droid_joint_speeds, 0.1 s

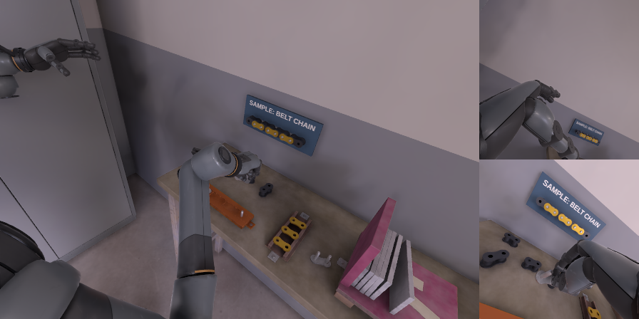R joints 2 40 -4 117 -1 -74 56, 573 -422 104, 29 -14 -95, 77 -55 32, 0, tips 17 38 123, 24 53 124, 6 54 125, -14 43 56. L joints 46 73 -47 97 8 27 139, 628 125 365, -3 -98 -19, -92 10 -39, 96, tips 17 13 122, 29 -106 123, 6 -107 125, -18 -107 121. Torso joints 648. Base. Camera 33 -461 568, 80 10 -60, 20 -97 10

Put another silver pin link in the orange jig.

[0.38, -0.18, -0.03, -0.06, 0.24, -0.91, 0.16, 1.00, 0.000, 0.000, 0.000, 0.000, 0.000, 0.000, 0.000, 0.000, 0.000, 0.000, 0.000, 0.000, 0.01, -0.01, -0.01, -0.01, 0.00, 0.00, 0.00, 0.00, 0.000, 0.000, 0.000, 0.000, 0.000, 0.000, 0.000, 0.000, 0.000, 0.000, 0.000, 0.000, 0.000, 0.000, 0.000, 0.00]
